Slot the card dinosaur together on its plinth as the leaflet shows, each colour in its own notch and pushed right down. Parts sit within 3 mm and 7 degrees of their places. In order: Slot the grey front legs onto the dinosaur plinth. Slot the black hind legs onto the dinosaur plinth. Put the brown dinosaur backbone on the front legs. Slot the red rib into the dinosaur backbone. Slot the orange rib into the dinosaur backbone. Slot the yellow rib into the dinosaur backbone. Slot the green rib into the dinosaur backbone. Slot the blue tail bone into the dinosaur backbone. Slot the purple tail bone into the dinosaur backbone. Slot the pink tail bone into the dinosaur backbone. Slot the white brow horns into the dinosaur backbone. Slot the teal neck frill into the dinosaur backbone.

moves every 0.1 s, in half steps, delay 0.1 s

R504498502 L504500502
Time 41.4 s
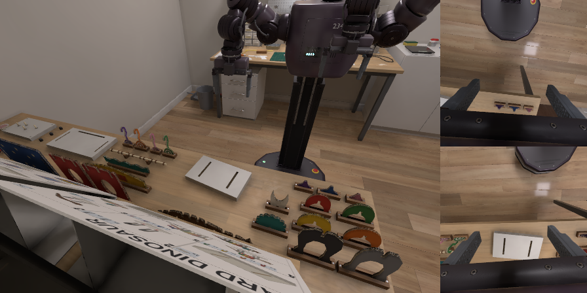C540 R508584428500600500595500469110e497494500 L602572426500600500595500469110e678480432

R504494502 L502496501
R502486501e500486496 L502486501e498488499
R501472503e500472496 L503472503e498472499
R503462503e500462496 L503462503e499462497
R503452503e502458496 L504454502e500458500
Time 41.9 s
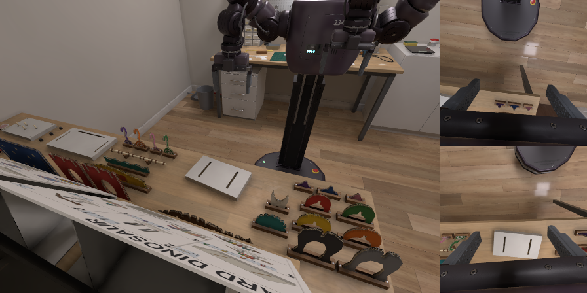C540 R508580428501600500595500469110e497491500 L602567426500600500595500469110e678477433

R504446502e503454497 L504448502e501458503
R504452502e503456497 L502452501e499458502
R502458501e502458494 L502460501e496460498
R502460501e500460494 L504462502e497460497
R502460501e500460494 L504460502e499460497
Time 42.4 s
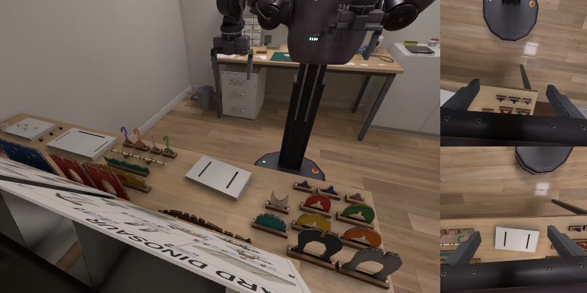C540 R508567428501600500595500469110e497479501 L602555426500600500595500469110e678465433

R502458501e500460496 L502458501e498460499
R504458502e502460496 L503458503e498460499
R504460502e502460496 L503460503e498460499
R503462503e500460496 L504462502e497462497
R501458503e500460496 L502460501e497460497
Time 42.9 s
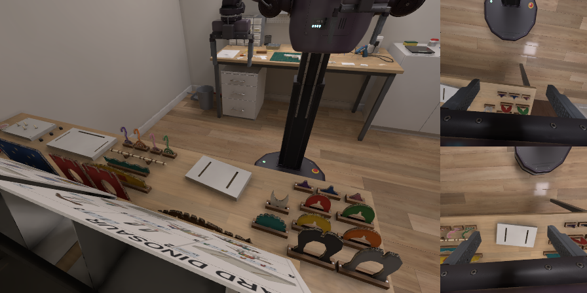C540 R508556428501600500595499469110e497468501 L602543426500600500595500469110e679454433

R502458501e500458496 L502460501e498460499
R504460502e500460494 L504462502e498460499
R504464502e499462493 L504466502e497462497
R504474502e497466492 L503474503e494466493
R504486502e499480493 L503488503e496480494
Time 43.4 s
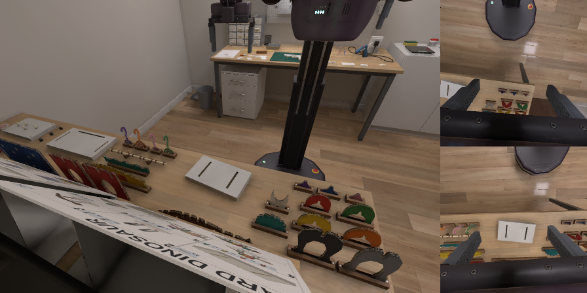C540 R508546428500600500595500469110e497458500 L602533426500600500595500469110e678443433

hold
hold
hold
hold
R503498503
L502498501
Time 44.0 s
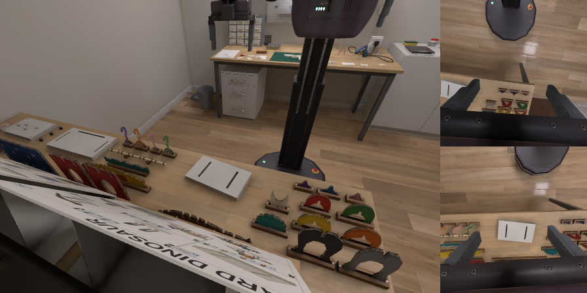C540 R508545428501600500595499469110e497455500 L602533426500600500595500469110e678441432

L499496497501494503500
L493494491502486505500
L487492484503476508500
L481490477504468510500
L478488469505460513500
